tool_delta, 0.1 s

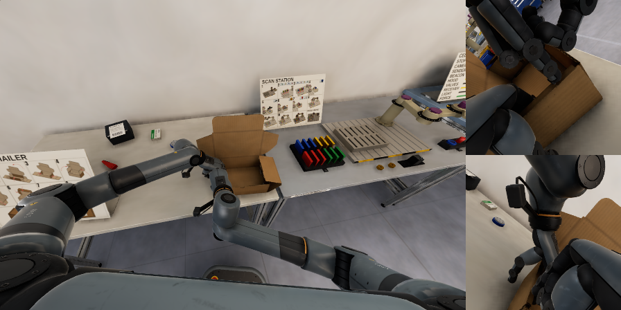R -70 569 337, -8 92 39, -18 -40 90, 0, tips 24 44 81, 23 47 124, 6 44 75, -13 40 67. L -91 637 410, -7 99 10, -99 -6 -8, 35, tips 16 -21 123, 26 -73 125, 6 -73 125, -15 -73 121. Base. Head 4 50. Camera 665, 0 76 65, 100 0 0

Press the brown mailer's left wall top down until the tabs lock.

R498493516503499500500t501500500i499493497m500500500r500500501 L498500502500500500501t500499500i500500500m500500500r500501500 B500500500
